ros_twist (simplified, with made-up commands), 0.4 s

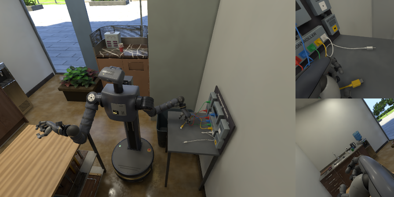R 505 -374 450, 63 -76 -16, -73 -65 23, 17, tips 17 24 106, 17 69 107, 6 43 74, -10 41 66, -21 39 60. L -72 552 60, 25 -16 -95, -54 -84 0, 23, tips 17 -20 107, 16 -73 108, 7 -43 74, -10 -40 66, -22 -39 60. Base. Camera 932 411 1142, -76 -16 -63, -18 98 -3

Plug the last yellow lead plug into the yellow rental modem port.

right_twist: {linear: {x: 0.000, y: 0.000, z: 0.000}, angular: {x: 0.00, y: 0.00, z: 0.00}}
right_gripper: {position: 0.017}
right_thumb: {thumb_x: 0.000, thumb_y: 0.000, thumb_z: 0.000}
right_index: {index_x: 0.000, index_y: 0.000, index_z: 0.000}
right_middle: {middle_x: 0.000, middle_y: 0.000, middle_z: 0.000}
right_ring: {ring_x: 0.000, ring_y: 0.000, ring_z: 0.000}
right_little: {little_x: 0.000, little_y: 0.000, little_z: 0.000}
left_twist: {linear: {x: 0.005, y: -0.002, z: -0.021}, angular: {x: 0.00, y: 0.01, z: -0.01}}
left_gripper: {position: 0.021}
left_thumb: {thumb_x: 0.001, thumb_y: -0.008, thumb_z: -0.002}
left_index: {index_x: 0.000, index_y: 0.007, index_z: 0.000}
left_middle: {middle_x: 0.000, middle_y: 0.000, middle_z: 0.000}
left_ring: {ring_x: 0.000, ring_y: 0.000, ring_z: 0.000}
left_little: {little_x: 0.000, little_y: 0.000, little_z: 0.000}
cmd_vel: {linear: {x: 0.000, y: 0.000}, angular: {z: 0.000}}
